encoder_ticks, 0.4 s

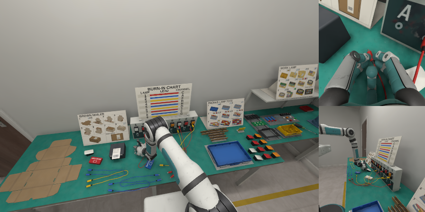R joints -22 77 96 -14 -45 146, 639 278 14, 65 45 -61, -7 -76 -64, 19, tips 0 -16 147, 16 -5 147, 11 11 146, 12 -17 93, -14 -7 146. Torso joints 834. Base. Camera 27 175 1010, 76 -12 -64, -16 -99 0
1802,2922,3136,1884,1533,3713,19,0,-16,147,16,-5,147,11,11,146,12,-17,93,-14,-7,146,834,0,0,2048

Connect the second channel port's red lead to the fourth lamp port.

1803,2923,3134,1880,1540,3718,20,0,-16,146,16,-5,147,3,14,146,13,-17,93,-14,2,146,834,0,0,2048
